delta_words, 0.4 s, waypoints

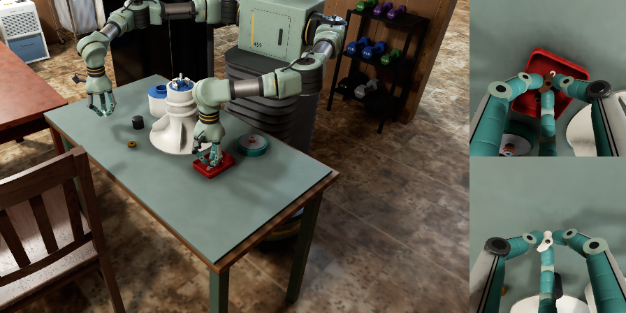R -462 738 1228, 0 100 0, 70 0 71, 13, tips 0 -15 147, 13 7 147, -12 7 147. L -54 740 953, 0 100 0, -98 0 -17, 13, tips 0 15 146, 13 -8 147, -11 -7 146. Base. Camera 1550, 2 61 80, 100 -3 0

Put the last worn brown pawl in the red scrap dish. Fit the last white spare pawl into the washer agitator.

R right 69 up 66 near 18 ccw 19 close 13t500503499i497498499m503497498 L right 1 down 14 tipaway 0 open 3t500502500i502499500m498499500
